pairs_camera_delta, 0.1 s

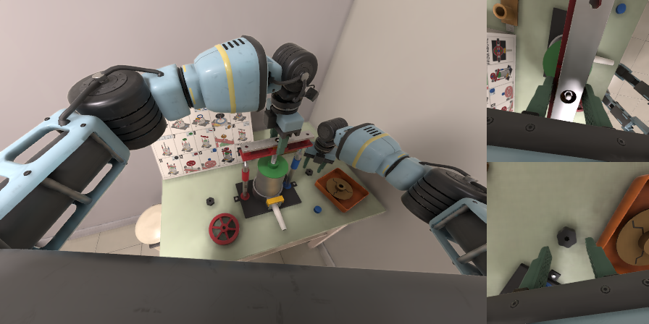R 301 23 710, 0 64 77, 92 31 -25, 50. L 99 -52 478, 1 64 77, 28 73 -62, 41. Base. Camera 616, 0 -64 -77

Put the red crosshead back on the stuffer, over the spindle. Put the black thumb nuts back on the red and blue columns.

R: position x=+0 y=+0 z=+0 | L: position x=-1 y=+5 z=+6 rotation rx=+0.0 ry=+0.3 rz=+0.4 grip=-10 | base forward=+0 left=+0 turn_left=+0.0
